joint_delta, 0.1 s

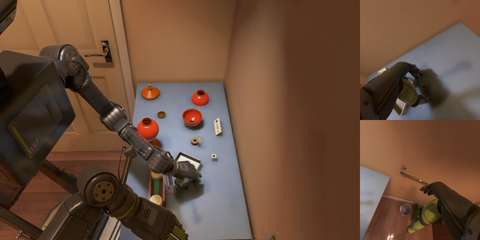R joints 77 41 -58 115 -125 99 -120, 498 -156 388, 0 0 -100, 100 0 0, 96, tips 15 -12 123, 21 106 124, 4 106 125, -13 107 122, -28 104 102. L joints 16 12 -33 91 -16 -83 67, 486 164 38, 0 0 -100, -83 -56 0, 50, tips 15 -14 124, 24 -80 125, 6 -79 125, -10 -40 66, -22 -39 59. Torso joints 438. Base. Camera 609 -373 1054, -18 63 -75, 96 29 1

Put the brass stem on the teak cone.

L500501501499500501500499t500497500i500502500m500502500r500500500l500500499 B500500500
